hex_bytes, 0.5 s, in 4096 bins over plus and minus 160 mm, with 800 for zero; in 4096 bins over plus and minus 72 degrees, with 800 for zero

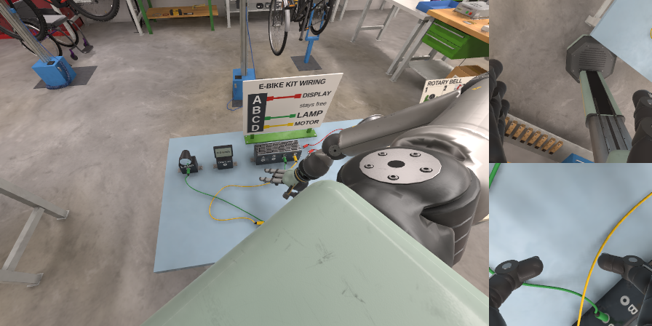R 158 690 370, -26 95 15, -82 -30 49, 51, tips 0 -36 132, 23 97 134, 0 33 133, -23 98 133. L -401 246 29, 0 100 0, 78 0 62, 126, tips 0 76 145, 23 -74 147, 0 -74 147, -23 -74 147. Base. Head -38 54. Camera 763, 0 81 59, 100 0 0

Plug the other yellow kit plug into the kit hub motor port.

D4D7A991494576BAFD9868008008008008107FC80080080080083C7CF804801801800800800000800800800800800800800800800800800800800800800800800
